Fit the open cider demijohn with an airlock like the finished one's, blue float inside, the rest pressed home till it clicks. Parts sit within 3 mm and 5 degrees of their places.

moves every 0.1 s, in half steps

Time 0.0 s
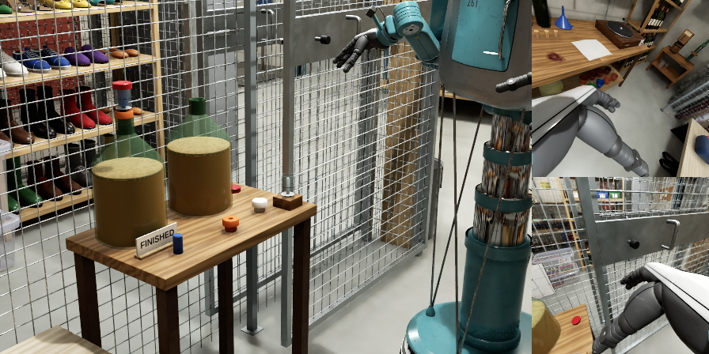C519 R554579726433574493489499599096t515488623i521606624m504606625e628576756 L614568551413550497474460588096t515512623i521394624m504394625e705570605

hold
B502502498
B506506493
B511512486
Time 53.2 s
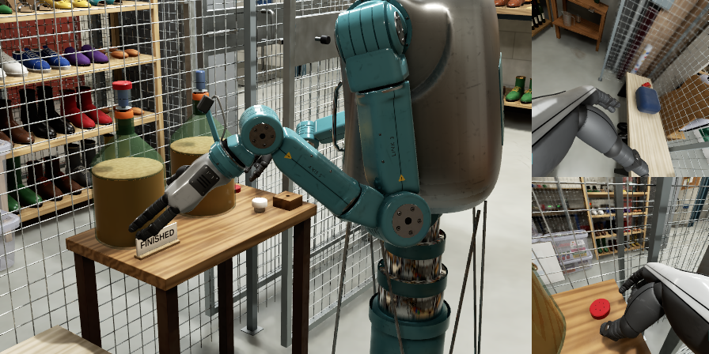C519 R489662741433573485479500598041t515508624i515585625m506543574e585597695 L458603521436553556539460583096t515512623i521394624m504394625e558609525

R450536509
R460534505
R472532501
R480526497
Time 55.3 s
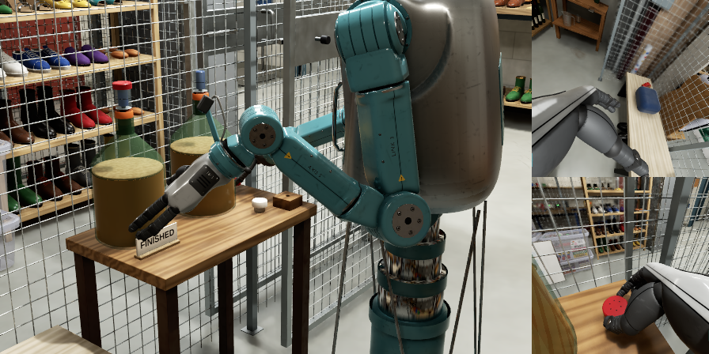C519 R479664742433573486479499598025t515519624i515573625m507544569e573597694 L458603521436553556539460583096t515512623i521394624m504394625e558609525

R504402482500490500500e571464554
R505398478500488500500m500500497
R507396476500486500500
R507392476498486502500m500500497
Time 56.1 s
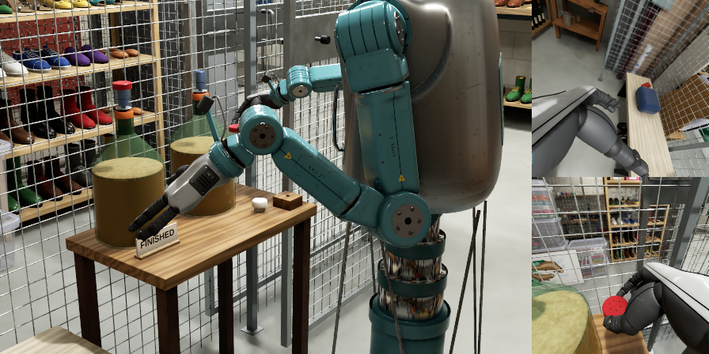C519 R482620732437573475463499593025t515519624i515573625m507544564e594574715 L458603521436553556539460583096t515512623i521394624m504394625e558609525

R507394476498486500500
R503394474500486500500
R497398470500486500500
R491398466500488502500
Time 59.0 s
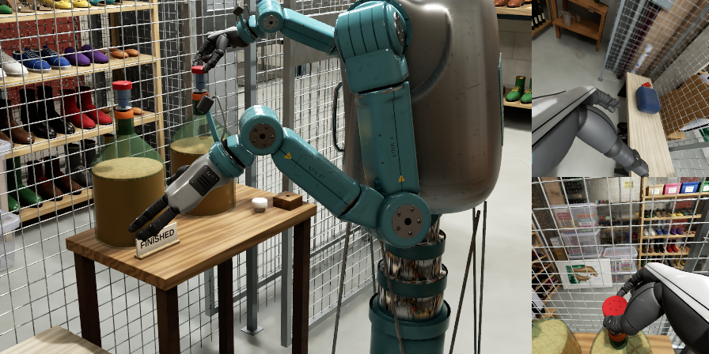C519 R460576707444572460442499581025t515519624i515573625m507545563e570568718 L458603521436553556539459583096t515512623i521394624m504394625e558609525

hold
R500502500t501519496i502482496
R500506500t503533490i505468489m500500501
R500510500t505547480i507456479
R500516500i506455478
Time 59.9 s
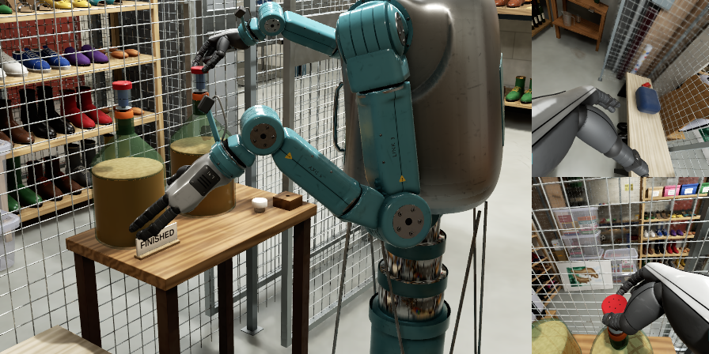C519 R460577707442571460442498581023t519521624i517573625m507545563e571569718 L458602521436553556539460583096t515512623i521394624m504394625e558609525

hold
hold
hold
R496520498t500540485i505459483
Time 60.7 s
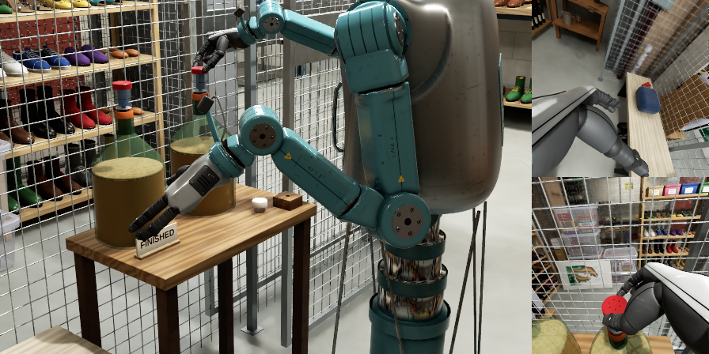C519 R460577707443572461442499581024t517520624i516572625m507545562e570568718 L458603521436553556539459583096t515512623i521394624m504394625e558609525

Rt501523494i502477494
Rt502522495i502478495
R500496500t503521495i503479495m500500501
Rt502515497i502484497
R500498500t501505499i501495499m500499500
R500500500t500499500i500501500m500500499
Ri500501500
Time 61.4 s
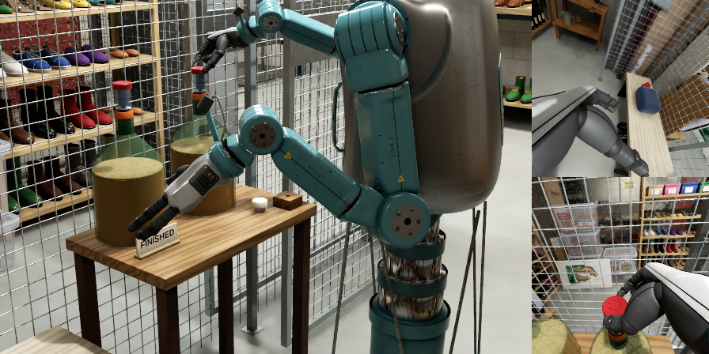C519 R460577707443572460442499581027t516518624i515574625m507545562e570568718 L458602521436553556539460583096t515512623i521394624m504394625e558609525

Rt500499500i500502500
Rt500498500i500502500
Rt500494500i500505500m500499502
Rt500490500i500510500m500498507
R502500500t500498500i500502500m500498508
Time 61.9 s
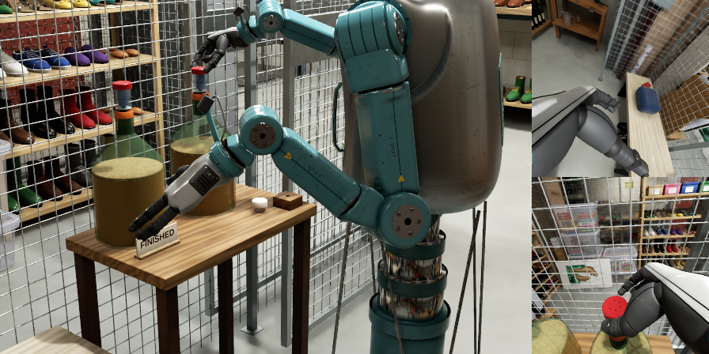C519 R460577707443572460442499581037t515511625i515582626m507544566e570568718 L458603521436553556539460583096t515512623i521394624m504394625e558609525

R506488502t500496500i501505500m500498507
R512474506t500493500i501508500m500500506
R524456507t499487500i500514500
R538446503t500485500i500515500m500501503
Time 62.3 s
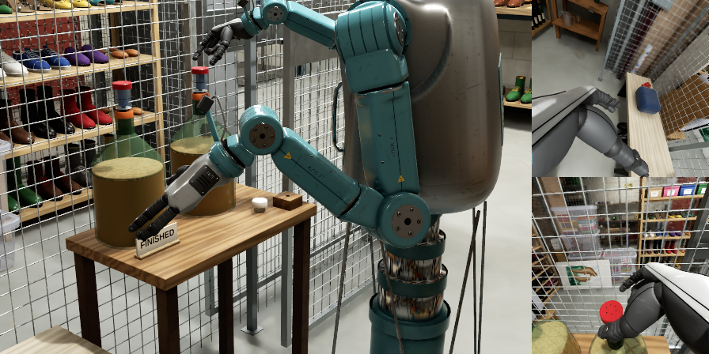C519 R464570708443572460442499581051t515502625i515592626m507543573e571566720 L458603521436553556539460583096t515512623i521394624m504394625e558609525

R558448493
R574460482e567452522
R577470476
R571476476
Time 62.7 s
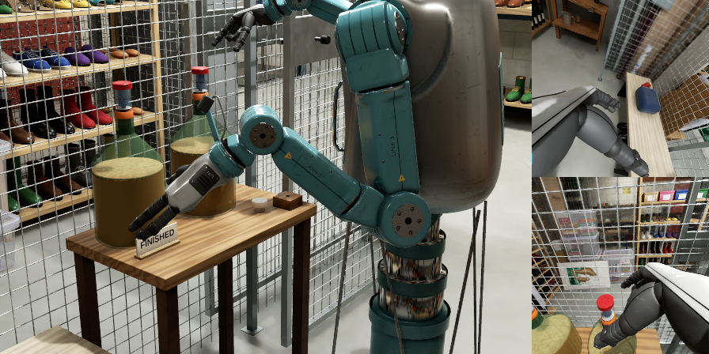C519 R479561704443572461442499581063t515494625i515600626m507544574e584556724 L458602521436553556539460583096t515512623i521394624m504394625e558609525

R553482479
R534488487
R516494494
hold
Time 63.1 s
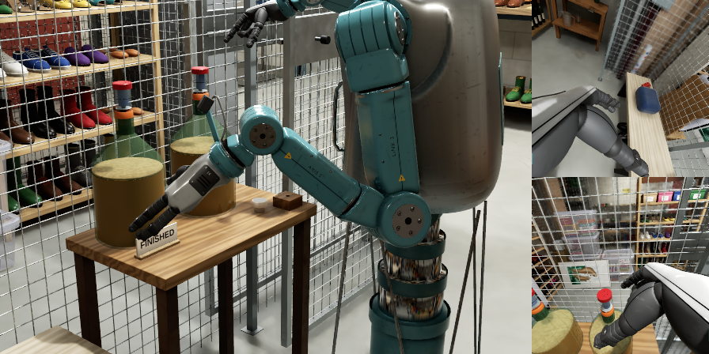C519 R485559702443572460442499581063t515494625i515600626m507544574e592548725 L458603521436553556539460583096t515512623i521394624m504394625e558609525

hold
hold
hold
hold
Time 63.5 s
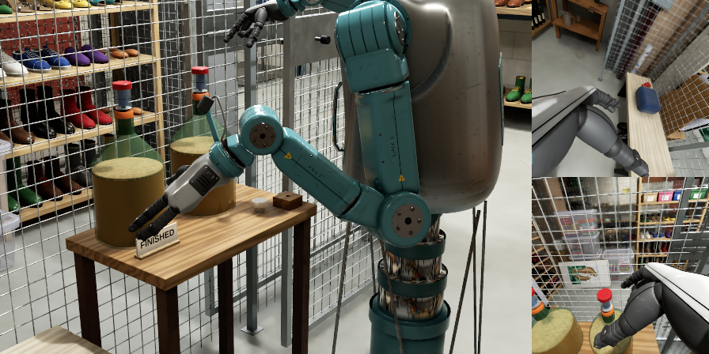C519 R485559702444572460442499581063t515494625i515600626m507544574e592548725 L458603521436553556539460583096t515512623i521394624m504394625e558609525

hold
hold
hold
hold
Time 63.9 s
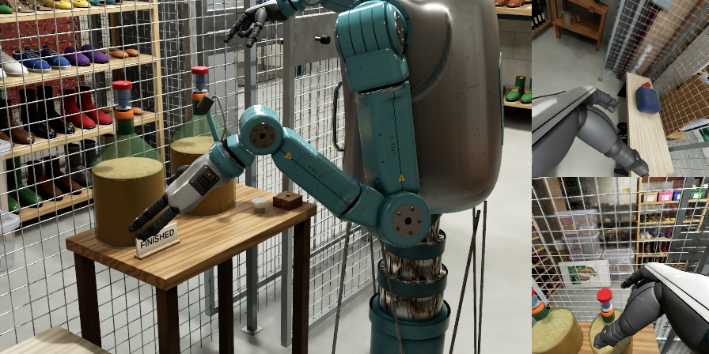C519 R485559702444572460442499581063t515494625i515600626m507544574e592548725 L458603521436553556539460583096t515512623i521394624m504394625e558609525

done
